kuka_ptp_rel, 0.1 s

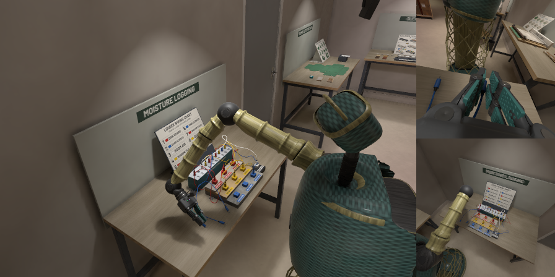R joints 113 15 27 90 1 -80 35, 617 -56 112, -80 35 -49, 39 92 2, 12. Torso joints 732. Base. Camera 228 808 1166, 31 -80 -52, -94 -33 -5

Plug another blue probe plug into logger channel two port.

PTP_REL {A1 2.26, A2 -1.27, A3 0.17, A4 0.71, A5 -3.09, A6 -0.96, A7 -1.84}
GRIP(0.0)
